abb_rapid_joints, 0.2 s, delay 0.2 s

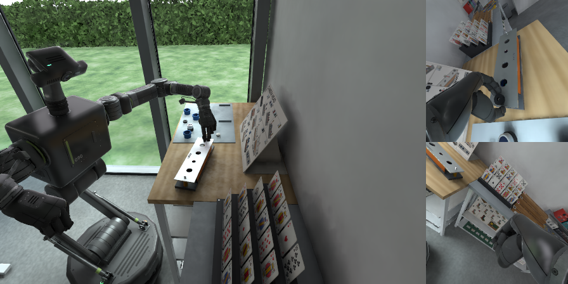R joints 121 93 -78 137 -82 80 -152, 343 -307 167, 0 0 -100, 94 33 0, 0, tips 21 44 80, 17 48 125, 6 43 74, -10 40 66, -22 39 59. L joints 96 78 -81 99 112 -67 -37, 477 357 70, -1 1 -100, -57 82 1, 33, tips 15 -22 124, 24 -71 125, 6 -71 125, -10 -41 62, -22 -40 56. Torso joints 182. Base. Camera 838 -506 654, -29 78 -55, 94 33 -3
T_ROB_R: MoveAbsJ [120.8,93.5,-78.0,137.3,-82.4,80.2,-152.4], vmax, fine, tool0;
T_ROB_R: g_MoveTo 0.0;
T_ROB_R: Set_thumb [21.2,44.0,80.3];
T_ROB_R: Set_index [17.2,47.9,124.5];
T_ROB_R: Set_middle [6.1,43.2,74.3];
T_ROB_R: Set_ring [-10.1,40.0,65.9];
T_ROB_R: Set_little [-22.1,39.0,59.4];
T_ROB_L: MoveAbsJ [96.4,78.1,-80.6,99.2,111.8,-66.6,-37.3], vmax, fine, tool0;
T_ROB_L: g_MoveTo 33.4;
T_ROB_L: Set_thumb [15.1,-22.2,124.2];
T_ROB_L: Set_index [23.8,-70.7,125.3];
T_ROB_L: Set_middle [6.3,-70.6,124.9];
T_ROB_L: Set_ring [-10.0,-40.8,61.6];
T_ROB_L: Set_little [-21.8,-39.6,55.8];
Set_torso [182.3];
Set_base [0.0,0.0,0.0];

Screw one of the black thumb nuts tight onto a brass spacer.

T_ROB_R: MoveAbsJ [120.7,93.4,-78.0,137.3,-82.5,80.2,-152.3], vmax, fine, tool0;
T_ROB_R: Set_thumb [21.0,44.3,80.2];
T_ROB_R: Set_index [17.0,47.9,124.9];
T_ROB_R: Set_middle [6.0,43.0,74.5];
T_ROB_R: Set_ring [-10.0,39.9,66.3];
T_ROB_R: Set_little [-22.2,38.6,59.4];
T_ROB_L: MoveAbsJ [96.7,82.5,-80.7,116.9,77.2,-62.7,26.2], vmax, fine, tool0;
T_ROB_L: g_MoveTo 33.6;
T_ROB_L: Set_thumb [14.9,-22.6,124.2];
T_ROB_L: Set_index [23.7,-71.5,125.2];
T_ROB_L: Set_middle [6.3,-70.7,124.9];
T_ROB_L: Set_ring [-9.9,-40.3,66.1];
T_ROB_L: Set_little [-20.8,-38.6,59.8];
Set_base [0.0,0.1,0.0];
